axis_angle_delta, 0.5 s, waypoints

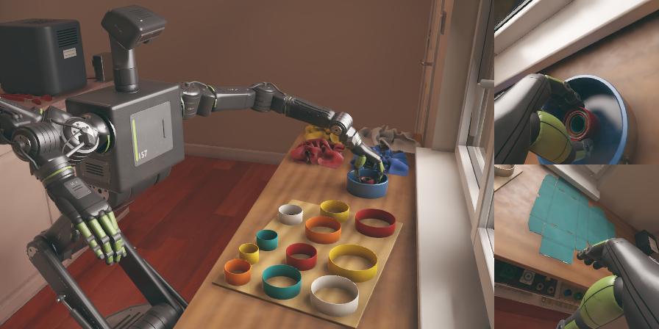R 300 -410 236, 0 0 -100, 100 0 0, 96, tips 15 -12 123, 21 106 124, 4 106 125, -13 107 122, -28 104 102. L 542 568 38, -1 -3 -100, -87 -49 2, 39, tips 15 -20 124, 24 -73 125, 6 -74 125, -10 -42 56, -22 -42 51. Base. Camera 949 -957 728, -46 80 -38, 87 50 -1

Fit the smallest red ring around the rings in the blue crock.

right position: 0.0 0.0 0.0
left position: 0.0 0.0 -0.2; rotation: 0.83 -0.43 0.37 0.1; gripper: 4.3; thumb: 0.0 0.3 0.0; index: 0.0 -0.3 0.0; middle: 0.0 -0.3 0.1; ring: 0.0 0.1 0.0; little: 0.1 0.1 0.1
base: 0.0 0.0 0.0
